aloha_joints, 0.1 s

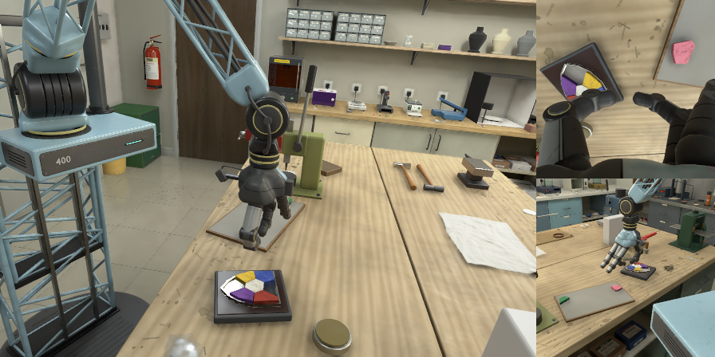R joints 15 37 30 113 -30 37 -70, 656 86 81, 0 0 -100, -24 97 0, 25, tips 0 -26 158, 30 125 156, 0 22 160, -30 120 161. Torso joints 565. Camera 1003 -482 509, -47 79 -39, 84 53 7
[0.267, 0.646, 0.519, 1.975, -0.517, 0.648, -1.228, 0.16, 0.000, -0.026, 0.158, 0.030, 0.125, 0.156, 0.000, 0.022, 0.160, -0.030, 0.120, 0.161, 0.565]

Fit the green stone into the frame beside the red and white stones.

[0.232, 0.661, 0.596, 1.985, -0.580, 0.674, -1.386, 0.15, 0.000, -0.025, 0.158, 0.030, 0.124, 0.156, 0.000, 0.022, 0.160, -0.030, 0.123, 0.158, 0.565]
